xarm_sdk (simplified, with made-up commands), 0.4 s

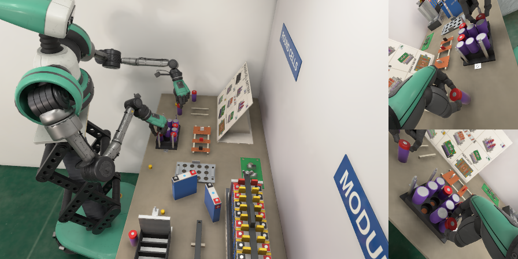R 373 5 871, 0 -1 -100, 100 0 0, 14, tips 16 26 124, 15 66 125, 7 45 63, -10 43 56, -22 42 51. L 507 229 864, 0 0 -100, -26 97 0, 13, tips 15 -26 124, 15 -65 125, 6 -44 68, -10 -40 60, -21 -40 55. Base. Camera 322 -1040 1785, 16 74 -65, 98 -20 1
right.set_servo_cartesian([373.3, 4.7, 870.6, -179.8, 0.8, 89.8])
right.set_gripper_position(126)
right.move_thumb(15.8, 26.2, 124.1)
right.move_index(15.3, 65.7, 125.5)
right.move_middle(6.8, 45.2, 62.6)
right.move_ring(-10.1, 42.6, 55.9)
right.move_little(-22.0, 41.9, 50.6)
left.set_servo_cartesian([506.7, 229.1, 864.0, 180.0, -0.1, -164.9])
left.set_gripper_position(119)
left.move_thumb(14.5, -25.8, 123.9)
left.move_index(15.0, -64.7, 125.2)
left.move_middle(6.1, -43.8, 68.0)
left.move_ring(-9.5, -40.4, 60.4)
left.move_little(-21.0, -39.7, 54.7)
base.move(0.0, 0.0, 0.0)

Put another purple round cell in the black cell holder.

right.set_servo_cartesian([373.5, 4.6, 870.2, -179.8, 0.8, 89.8])
right.set_gripper_position(164)
right.move_thumb(15.8, 23.1, 124.3)
right.move_index(15.3, 69.3, 125.6)
right.move_middle(6.8, 45.3, 62.6)
right.move_ring(-10.3, 42.8, 55.7)
right.move_little(-21.6, 41.9, 50.5)
left.set_servo_cartesian([501.1, 221.7, 906.8, 180.0, -0.1, -162.6])
left.set_gripper_position(4)
left.move_thumb(16.8, -42.5, 119.6)
left.move_index(17.3, -48.8, 120.3)
left.move_middle(6.1, -43.8, 64.5)
left.move_ring(-9.5, -41.4, 57.0)
left.move_little(-21.1, -40.6, 52.3)
base.move(0.1, 0.1, 0.0)
